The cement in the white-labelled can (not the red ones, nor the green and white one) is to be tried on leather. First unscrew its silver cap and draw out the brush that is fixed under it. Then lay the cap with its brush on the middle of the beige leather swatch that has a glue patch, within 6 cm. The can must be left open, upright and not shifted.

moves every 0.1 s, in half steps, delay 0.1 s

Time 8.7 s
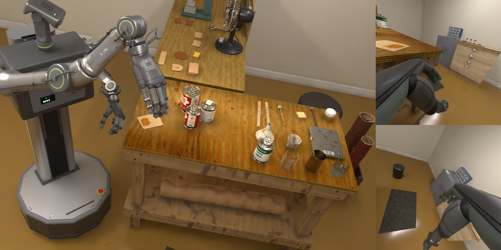C544 R496694484500600500562500421114t518487647i525624648m505625649r485625645l467623622e419700507 L436854598463566435422516560059t518483648i528406649m507406649r488452579l475453571e380805710

R496446501e502448500 L498446500e504448501
R496444501e500446500 L498446500e504446501
R496442501e500442502 L498442500e504446501
R496440501e500442502 L498442500e502444502
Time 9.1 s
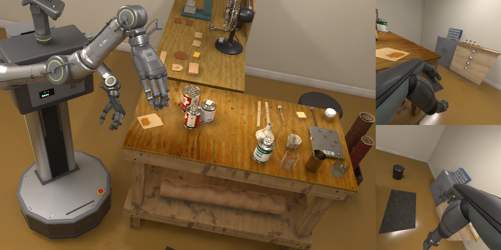C544 R496685484500600500562500421114t518487647i525624648m505625649r485625645l467623622e419691507 L436846598463566435422516560059t518483648i528406649m507406649r488452579l475453571e381797710

R494438501e500440502 L496440501e502442502
R494440501e500442502 L496440501e502444502
R494444501e500446500 L496444499e502446500
R496450499e503454497 L498450498e502450498
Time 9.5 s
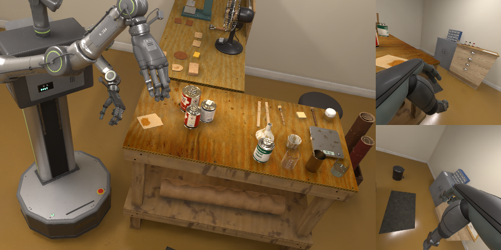C544 R496676485500600500562500421114t518487647i525624648m505625649r485625645l467623622e419682507 L436836598463566435422516560059t518483648i528406649m507406649r488452579l475453571e380787710

R496458499e506464492 L498460500e501454494
R496468501e505474495 L498468500e501464496
R496478501e503482497 L498478500e502476500
hold
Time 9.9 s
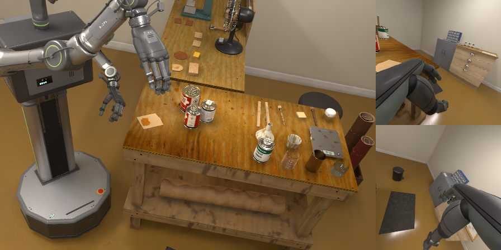C544 R496670484500600500562500421114t518487647i525624648m505625649r485625645l467623622e419676506 L436830598463566435422516560059t518483648i528406649m507406649r488452579l475453571e380780709

hold
hold
L496496501
hold
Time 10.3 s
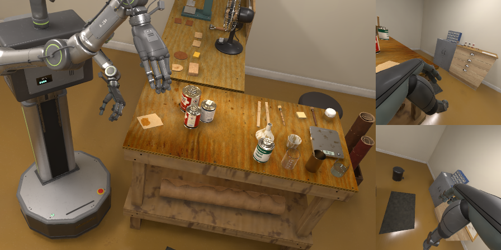C544 R496669485500600500562500421114t518487647i525624648m505625649r485625645l467623622e419675506 L436829598463566435422516560059t518483648i528406649m507406649r488452579l475453571e380778709

hold
hold
R494494501 L498494500
R494484501e500486502 L498486500e505488503
R494470501e500472502 L498470500e504472501
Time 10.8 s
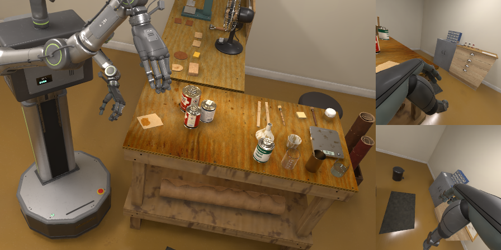C544 R496668484500600500562500421114t518487647i525624648m505625649r485625645l467623622e419674506 L436829598463566435422516560059t518483648i528406649m507406649r488452579l475453571e380778709

R496452501e500452502 L496452501e504456501
R496436499e497434507 L496438501e505444505
R496430499e496424509 L496430501e508440506
R494432501e495430507 L498434500e507440505
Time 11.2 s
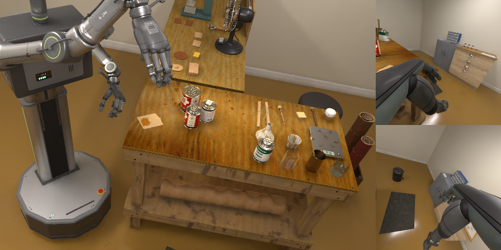C544 R497662484500600500562500421114t518487647i525624648m505625649r485625645l467623622e419668506 L436823598463566435422516560059t518483648i528406649m507406649r488452579l475453571e380772709

R494438501e499438504 L498438500e505444503
R496442501e500444502 L498442500e504446501
R496442501e500442502 L498442498e504446501
R496442501e500442502 L496442499e504446501
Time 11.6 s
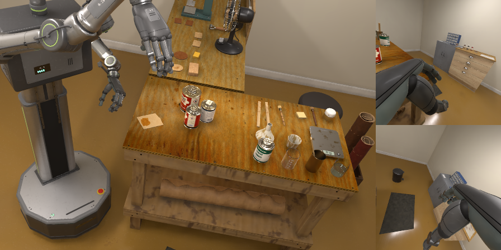C544 R496651484500600500562500421114t518487647i525624648m505625649r485625645l467623622e419657507 L436812598463566435422516560059t518483648i528406649m507406649r488452579l475453571e381763710

R494442501e500446502 L496444499e502446500
R494442501e500446500 L496444501e502446502
R494448501e503452497 L496450501e502448500
R496460501e506468492 L496460501e501456496
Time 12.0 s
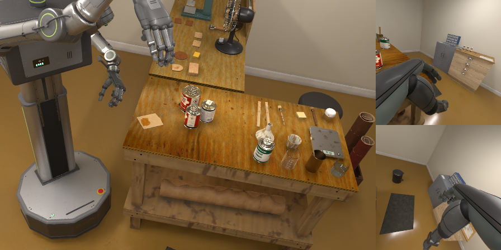C544 R496642484500600500562500421114t518487647i525624648m505625649r485625645l467623622e419649507 L436803598463566435422516560059t518483648i528406649m507406649r488452579l475453571e380754710

hold
hold
L498496500
R494496501
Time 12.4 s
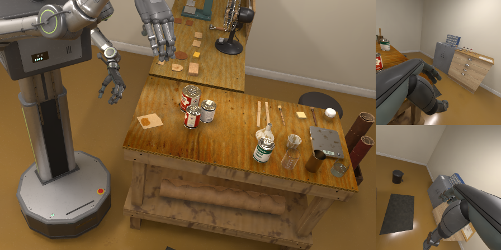C544 R497639484500600500562500421114t518487647i525624648m505625649r485625645l467623622e419645506 L436799598463566435422516560059t518483648i528406649m507406649r488452579l475453571e380749709

hold
hold
hold
L513496501502508498500
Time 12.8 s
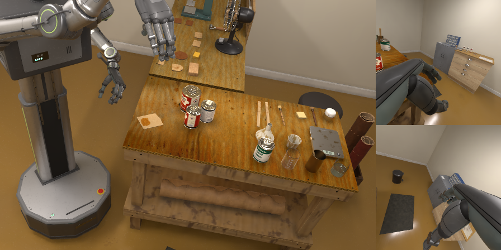C544 R496639485500600500562500421114t518487647i525624648m505625649r485625645l467623622e419645506 L436799598463566435422516560059t518483648i528406649m507406649r488452579l475453571e380748709

L531494503505516497500
L553492506509526494500
L565490508510532491500
R498498502 L572486508510534490500
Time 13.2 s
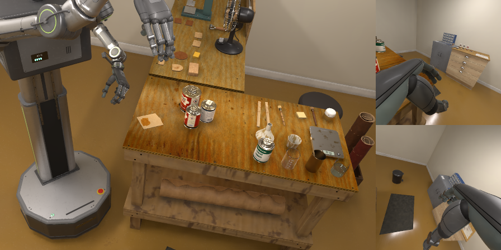C544 R496639484500600500562500421114t518487647i525624648m505625649r485625645l467623622e419645506 L441799599458569440428515567059t518483648i528406649m507406649r488452579l475453571e393749715

L574484508509536488500
L574484508511536485500
L576482507511538485500
L578482509511538483500
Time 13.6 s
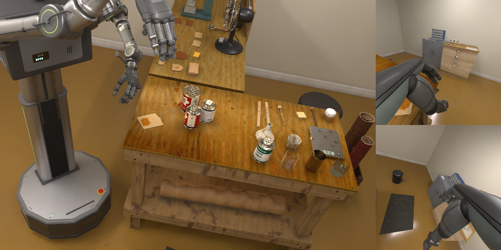C544 R497639485500600500562500421114t518487647i525624648m505625649r485625645l467623622e419645506 L453797602452574453444515581059t518483648i528406649m507406649r488452579l475453571e429744724

L584480510511540483500
L591480510511542483500
L595478511511544483500
L595476511508544482500
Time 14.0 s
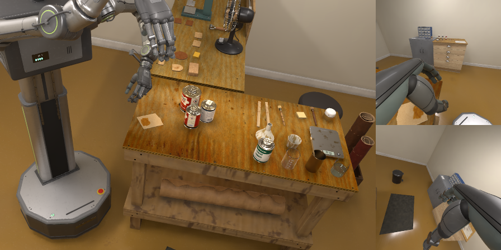C544 R497639484500600500562500421114t518487647i525624648m505625649r485625645l467623622e419645505 L466795604450581469465513593059t518483648i528406649m507406649r488452579l475453571e462731723

L597476511508542482500
L597474511508542480500
L599474512508544480500
L602474514506544480500
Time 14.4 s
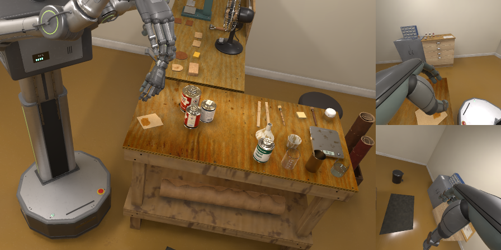C544 R497639484500600500562500421114t518487647i525624648m505625649r485625645l467623622e419645505 L482792607453587485490511599059t518483648i528406649m507406649r488452579l475453571e485715715

L606474515506544480500
L610474516506544480500
L613474519504544481500
L617476520503544479500
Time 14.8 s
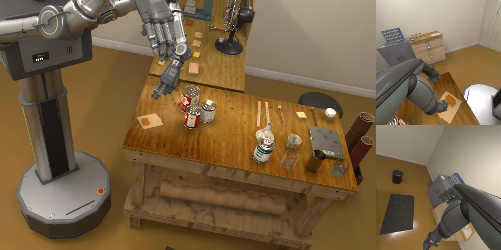C544 R497639484500600500562500421114t518487647i525624648m505625649r485625645l467623622e419645505 L498789610459591497512508599059t518483648i528406649m507406649r488452579l475453571e498708707

L622478521503544479500
L624480523501542479500
L629486524499542480500
L629490526499540480500
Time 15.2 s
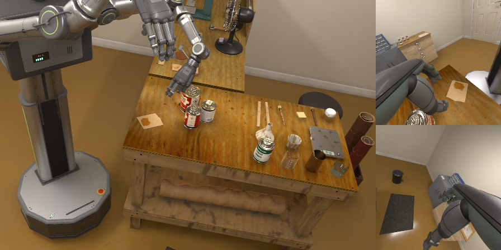C544 R497639484500600500562500421114t518487647i525624648m505625649r485625645l467623622e419645505 L518786614470595507536504593059t518483648i528406649m507406649r488452579l475453571e505710700

L631496526497538478500
L629502526495536479500
L629508526491534479500
L627512526489532480500
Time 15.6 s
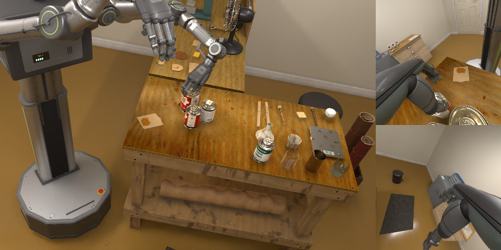C544 R497639484500600500562500421114t518487647i525624648m505625649r485625645l467623622e419645505 L543785618484598509557501582059t518483648i528406649m507406649r488452579l475453571e510719691

L623516527487530480500
L613518526488526482500
L595516521488520484500
L574514518491516488500
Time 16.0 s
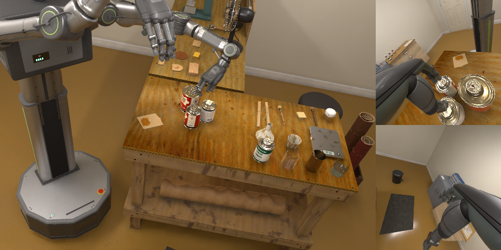C544 R497639484500600500562500421114t518487647i525624648m505625649r485625645l467623622e419645505 L563788622495600503569502572059t518483648i528406649m507406649r488452579l475453571e515727680

L544510513
L520506506499506494500
hold
hold
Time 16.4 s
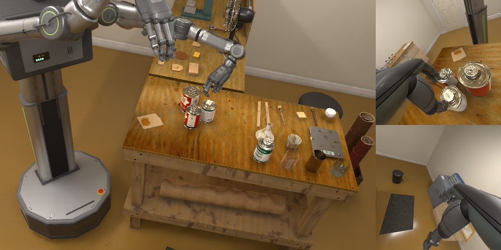C544 R497639484500600500562500421114t518487647i525624648m505625649r485625645l467623622e419645505 L571790624499600499573502568059t518483648i528406649m507406649r488452579l475453571e519729673

hold
hold
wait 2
L494496501
hold
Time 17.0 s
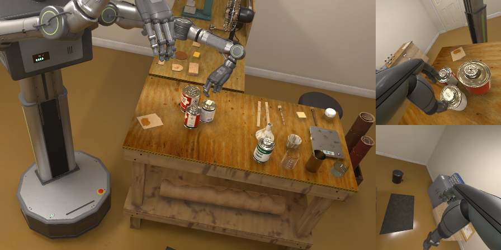C544 R497639484500600500562500421114t518487647i525624648m505625649r485625645l467623622e419645505 L572790624499600500574501568059t518483648i528406649m507406649r488452579l475453571e519729672

L495494503
hold
hold
hold
L495518497t500498500i500502500m500502500
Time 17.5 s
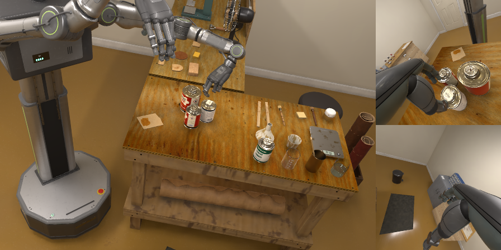C544 R497639484500600500562500421114t518487647i525624648m505625649r485625645l467623622e419645505 L571790624499600500574501568059t518483648i528406649m507406649r488452579l475453571e519729673

L495540495t500495500r500500499
L495568495t500485498i500507499m500507499r500500497l500500498
L497582497502498498500t500498500i500501500m500501500r500500499l501500500
L496580499t500504500r500500501
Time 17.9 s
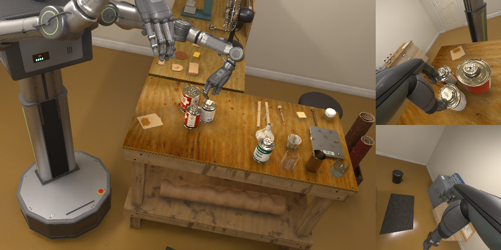C544 R496639484500600500562500421114t518487647i525624648m505625649r485625645l467623622e419645505 L571795624499600500573501568050t518476648i528409649m507409649r488452578l475453571e518733671

L496564499l500500501
L496538501500500498500
hold
L496504501
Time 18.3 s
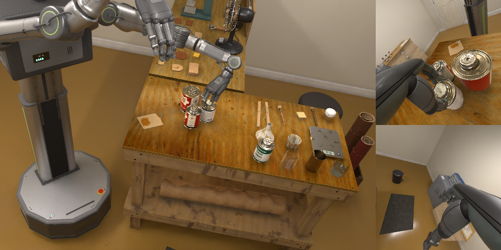C544 R497639484500600500562500421114t518487647i525624648m505625649r485625645l467623622e419645505 L571806623500600500573500568054t518480648i528408649m507408649r488452579l475453571e517739667

hold
hold
hold
Lt500498500i500502500m500502500
Lt500499500i500501500m500501500
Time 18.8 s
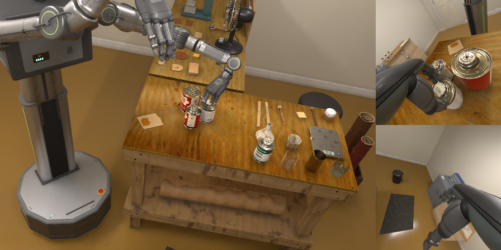C544 R497639484500600500562500421114t518487647i525624648m505625649r485625645l467623622e419645505 L571807623500600500573500568053t518480648i528409649m507409649r488452579l474453571e517740666

Lt501486499i500507499m500506499r500500498l501500499
Lt500499500i500502500m500501500r500500499l501500500
Lt500497500i500503500m500502500
L496498501t499503500i500500501r500500501
L496502501
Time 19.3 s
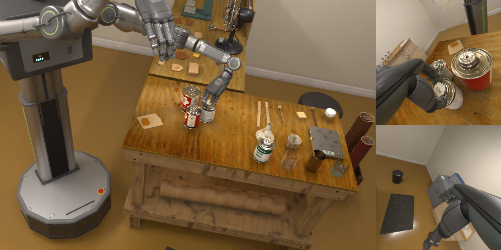C544 R497639484500600500562500421114t518487647i525624648m505625649r485625645l467623622e419645505 L571807623500600500573500568044t518474648i528413649m507412649r488452578l475453571e517740666

L496504501
L496506501i500500499m500502500
L496506501
L496506501
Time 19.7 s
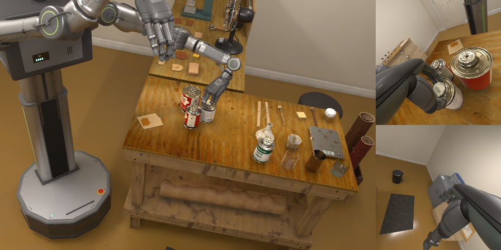C544 R497639484500600500562500421114t518487647i525624648m505625649r485625645l467623622e419645505 L571808623500600500573500568045t518475647i528413649m507412649r488452579l475453571e517740666

L496506501
L496506501
Lt500501501
hold
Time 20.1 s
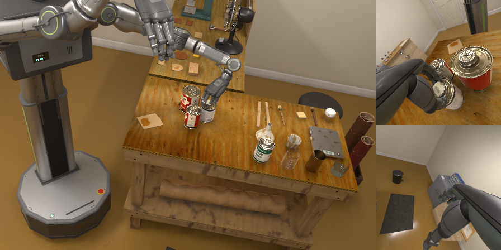C544 R496639484500600500562500421114t518487647i525624648m505625649r485625645l467623622e419645505 L571809623500600500573500568044t518475647i528413649m507413649r488452579l475453571e517741665

Lt500498500i500501500m500501500
L497506503t501493499i500503500m500503500r500500497l500500497
Lt501492499m500504500r500500496
Lt500494499m500503500l501500497
Lt500491499i499504500m500505499r500500497l501499497
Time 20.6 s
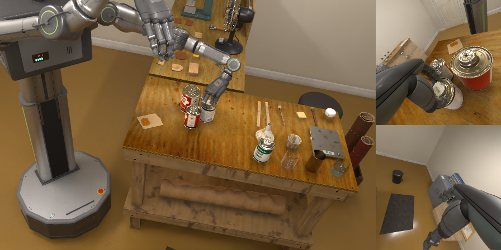C544 R496639484500600500562500421114t518487647i525624648m505625649r485625645l467623622e419645505 L571809623500600500573500568041t518473648i528414649m507414649r488452576l475453569e517741665

Lt502476493i499512497m500513496r500500497
Lt504458484i498521494m499522492r500500497l500500497
Lt506451479i497524493m499526490r500499497l500500497
Lt506451479i497525493m499527490r500499497
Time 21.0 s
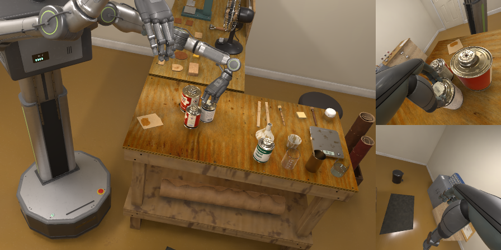C544 R496639484500600500562500421114t518487647i525624648m505625649r485625645l467623622e419645505 L571809623500600500573500568037t518471647i528416648m507415648r489452572l475453565e517741665

Lt506451478r500499497l500499498
Ll500499498
Lr499499498
hold
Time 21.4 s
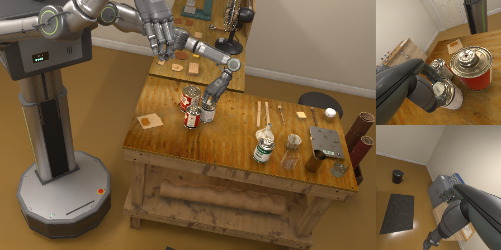C544 R496639484500600500562500421114t518487647i525624648m505625649r485625645l467623622e419645505 L571809623500600500573500568036t518470647i528417649m507415648r488451568l474452562e517741665

Lr499498499l500499499
hold
R496502501t500502501i500498501m500498500r500498500l500499501 L496502501
R499518496504494501500t500505501i500495501m500495500r500495500l500497502 L496478499
R502538489509488502500i500495501m500495500r500495500 L495450497
R502564483515482503500t500505500i500496500m500495500r500495500l500497501 L495418497
R501582475521478501500t500506501i500498500m500499500l500498501 L493394497
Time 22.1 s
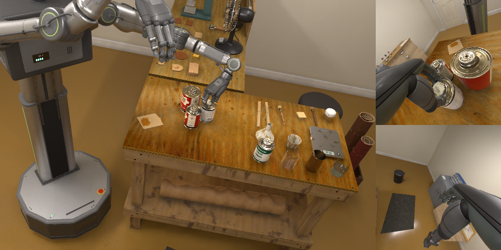C544 R497641484499600502564502423110t518492648i525619650m505620649r485621645l467620624e420647504 L571808623500600500573500568036t518470647i529417649m507415649r488450567l474451561e517740666

R500600473527474500500t500518502i500492501m500496500 L493380497500498500500
R500610473529470500500t500502500i500499500m500499500 L491376498500496500500
R501618475531470499500t500494499i500502499m500499500 L487374489
R501620477532470497500i500504499 L480378474500496500500
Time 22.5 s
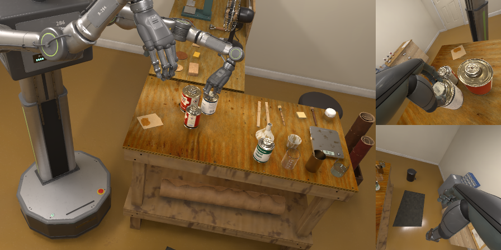C544 R498656481497599514573511433093t518504649i525613650m505617649r485618645l467616626e420660495 L571791623501600500573499569036t518470647i529417649m507415649r488450567l474451561e518730673

R499622478534472494500 L461396445498494500500
R497622478536472494500t500499500 L443420419
R493622479537474492500 L427450396498494502500
R492622481537476490500 L422472382498494502500
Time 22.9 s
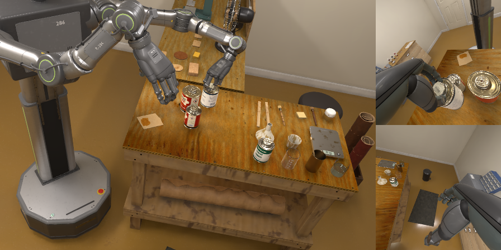C544 R500675478495595530583521448105t518494648i525617649m505617649r485618645l467616626e418677485 L567774616501600500571499571036t518470647i529417649m507415649r488450567l474451561e519720677

R490622484536478486500 L418488375498494502500
R489622486537480483500 L418494373498492500500
R487620487537482483500 L418496373498492500500
R483620488539484481500 L418496375498492500500
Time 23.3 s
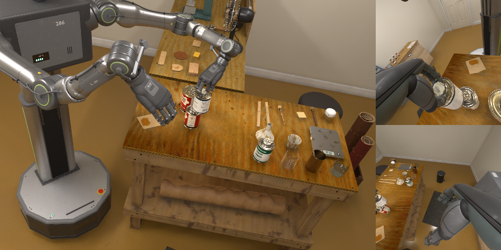C544 R499692476495589545590524463105t518495648i525617649m505617649r485618645l467616626e414695478 L557771599500600501569499573036t518470647i529417649m507415649r488450567l474451561e520725673

R481618488539488481500 L418494375498494500500
R479618488538490479500 L418494373498494500500
R477616489538492479500 L418494373498492500500i496525492m500527489r500499499
R475616489538494477500 L418494373498492500500
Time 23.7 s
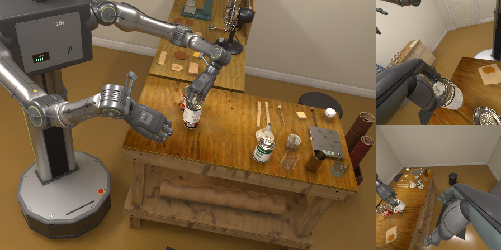C544 R497713474499576565595521477105t518495648i525617649m505617649r485618645l467616626e408714474 L544771577500600501566499576036t518470647i529417649m507415649r488450567l474451561e521737662

R473616490538498477500 L418494375498492500500
R473614490538502477500 L416494375498494500500
R471612490538504477500 L418494375498494500500
R469612489538508477500 L418492375498494500500
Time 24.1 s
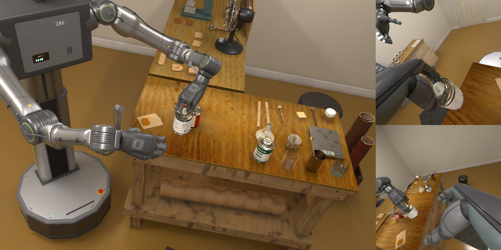C544 R495728473505563577597514483105t518495648i525617649m505617649r485618645l467616626e399732473 L533772559500600501562499578036t518470647i528417649m508415649r488449567l474451561e519750643

R467610489537510475500 L418492375498492500500
R464610488535512476500 L418492375498492498500
R462608488536514477500 L416492375
R462608488534518478500 L416492375500494498500
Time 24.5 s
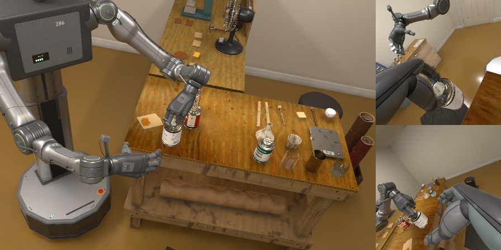C544 R491748471516542589598504481105t518495648i525617649m505617649r485618645l467616626e390748476 L519771536500600501559500581036t518470647i528417649m508415649r488449567l474451561e513761621

R461606490534520480500 L417492377500494500500
R461606492534522480500 L419492377500494500500
R460604497533524482500 L419492377498494500500
R464604502531526483500 L419492377
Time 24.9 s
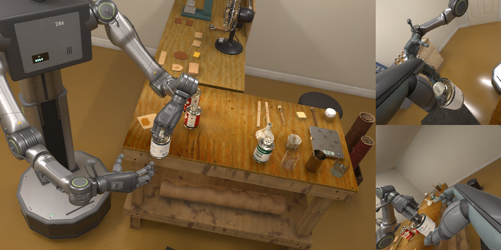C544 R486764469529522593596497471105t518495648i525617649m505617649r485618645l467616626e380762481 L507771516500600501556499583036t518470647i528417649m508415649r488449567l474451561e503768597

R477594526529526485500 L422492382498496498500
R494580553524522488500 L428492391500496498500
R519554582517516492500 L438492409
R537528598 L451492431
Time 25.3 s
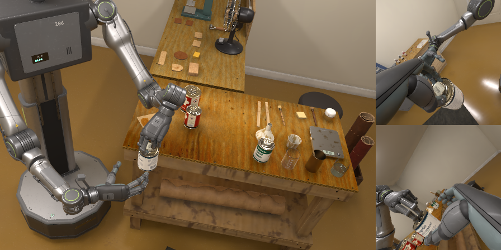C544 R483777470541506591591495459105t518495648i525617649m505617649r485618645l467616626e373774490 L497771499500600500554500584036t518470647i528417649m508415649r488449567l474451561e490769577

R546508602 L470494458498498498500
R546500594
R538498577
R528496559
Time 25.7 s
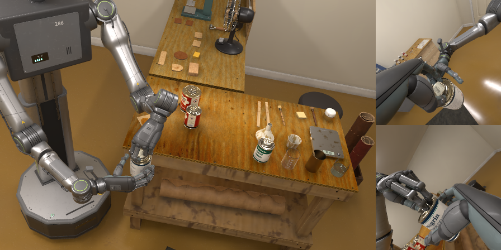C544 R489782487546500589589495454105t518495648i525617649m505617649r485618645l467616626e376780504 L490770488500600501553499585036t518470647i528417649m508415649r488449567l474451561e483768568

R515498538 L496496501
hold
hold
hold
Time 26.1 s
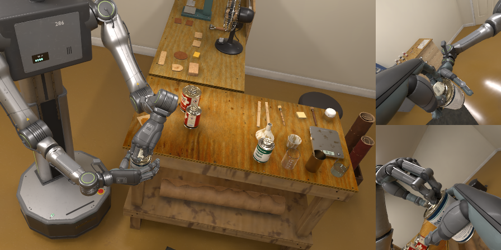C544 R493782494546500589589495454105t518495648i525617649m505617649r485618645l467616626e378781510 L490770487500600500553500585036t518470647i528417649m508415649r488449567l474451561e483768568

L496496501
R498496502
Ri500498500m500498500r500498500l500499500
Rt500504500i500495500m500495500r500495500
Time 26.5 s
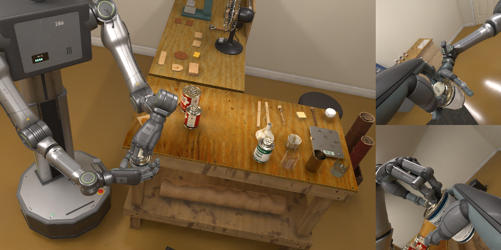C544 R493783494546500589589495454105t518495648i525617649m505617649r485618645l467617626e378781510 L490770487500600500553500585036t518470647i528417649m508415649r488449567l474451561e483768568

Rt500508500i500492500m500492500r500492500
Rt500510500i500490500m500490500r500490500
Rt500510500i500490500m500489500r500490500
Rt500510500i500490500m500489500r500490500
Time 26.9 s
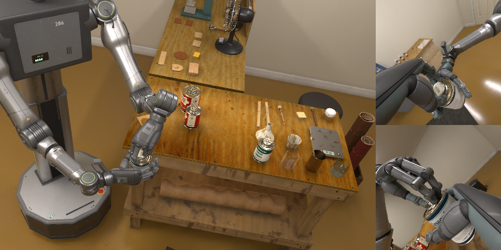C544 R493782494546500589589495454088t518502648i525608649m505608649r485609645l468612628e378781510 L490770487500600500553500585036t519470647i528417649m508415649r488449567l474451561e483768568

Rt500510500i500490500m500490500r500490500
Rt500496500i500489500m500490500r500489500
Ri500501500m500489500r500489500
Rm500489500r500489500
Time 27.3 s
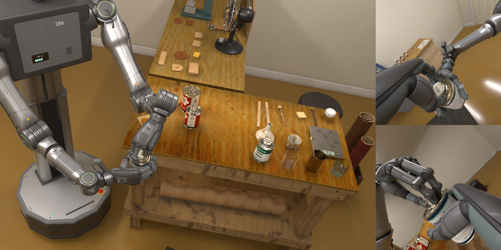C544 R493782494546500589589495454069t518510648i525598649m505596649r485597645l468612628e378781510 L490770487500600500553500585036t519470647i528417649m508415649r488449567l474451561e483768568

Rt500511500i500495500m500500499r500498500l499498501 Lt504451478m499527488
Rt502533497i500482498m500498498l499497501
Rt503551489i499472495m500494497l500496501
Rt503550487i499471494m500491497l500495502
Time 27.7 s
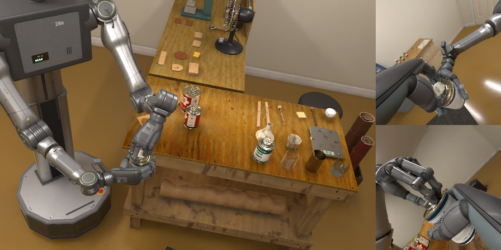C544 R493782494546500589589495454061t518512648i525595649m505588648r485589645l467610629e378781510 L490770487500600500553500585036t519470648i528417649m508415649r488449567l474451561e483768568

Rt502545489m500492498l500493502
Rt501542490
Rl501494502
hold
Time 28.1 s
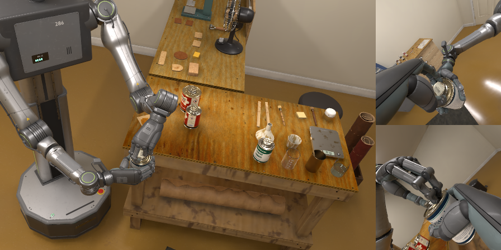C544 R493782494546500589589495454052t519519647i524592647m505585647r485590645l468607630e378781510 L490770487500600500553500585036t519470648i528417649m508415649r488449567l474451561e483768568

hold
hold
Rl501495501 L497496505498486500500
L498496509498470500500
